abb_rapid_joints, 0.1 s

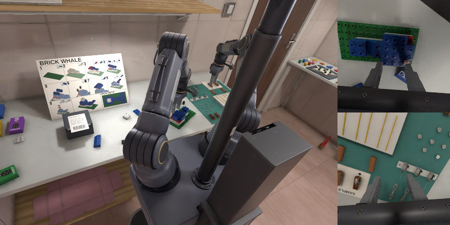R joints 26 45 -5 59 -15 66 -50, 541 -499 923, 0 0 -100, -43 90 0, 49. L joints -50 64 -11 81 -6 49 74, 416 -144 876, 0 0 -100, -44 90 0, 42. Torso joints 537. Base. Camera -280 375 1551, 64 -44 -63, -47 -87 13
T_ROB_R: MoveAbsJ [26.0,45.5,-4.9,59.2,-15.1,65.9,-49.7], vmax, fine, tool0;
T_ROB_R: g_MoveTo 49.2;
T_ROB_L: MoveAbsJ [-49.9,64.4,-11.2,81.4,-5.7,48.7,74.3], vmax, fine, tool0;
T_ROB_L: g_MoveTo 42.4;
Set_torso [537.4];
Set_base [0.0,0.0,0.0];

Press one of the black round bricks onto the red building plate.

T_ROB_R: MoveAbsJ [25.9,45.5,-4.9,59.3,-15.1,65.9,-49.6], vmax, fine, tool0;
T_ROB_L: MoveAbsJ [-49.4,59.6,-11.8,87.0,-6.2,47.7,73.1], vmax, fine, tool0;
T_ROB_L: g_MoveTo 13.2;
Set_base [0.1,-0.2,0.0];
